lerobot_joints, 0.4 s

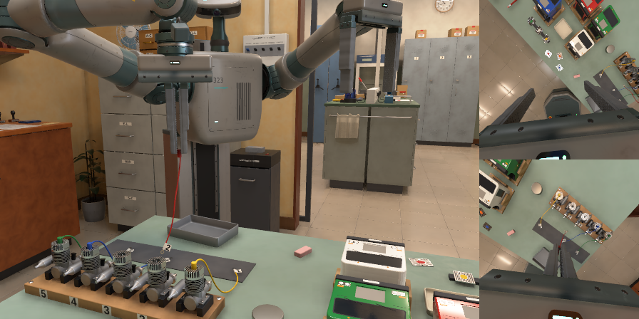R joints 128 62 -118 109 107 -90 72, 534 -403 249, 2 -1 -100, -48 -88 0, 7. L joints 116 -1 -100 51 -63 98 -128, 686 -49 358, 0 0 -100, 0 -100 0, 128. Torso joints 595. Camera 1167 -715 365, -80 57 -20, 58 81 -1
{"right_j1.pos": 128.0, "right_j2.pos": 62.3, "right_j3.pos": -117.9, "right_j4.pos": 109.2, "right_j5.pos": 106.8, "right_j6.pos": -90.1, "right_j7.pos": 71.6, "right_grip.pos": 5, "left_j1.pos": 116.3, "left_j2.pos": -1.4, "left_j3.pos": -100.0, "left_j4.pos": 51.3, "left_j5.pos": -63.1, "left_j6.pos": 98.4, "left_j7.pos": -127.6, "left_grip.pos": 100, "t1.pos": 595.4}

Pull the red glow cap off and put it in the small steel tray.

{"right_j1.pos": 131.3, "right_j2.pos": 63.3, "right_j3.pos": -114.8, "right_j4.pos": 127.9, "right_j5.pos": 111.4, "right_j6.pos": -89.8, "right_j7.pos": 72.0, "right_grip.pos": 0, "left_j1.pos": 116.3, "left_j2.pos": -1.4, "left_j3.pos": -100.0, "left_j4.pos": 51.3, "left_j5.pos": -63.1, "left_j6.pos": 98.4, "left_j7.pos": -127.6, "left_grip.pos": 100, "t1.pos": 595.8}
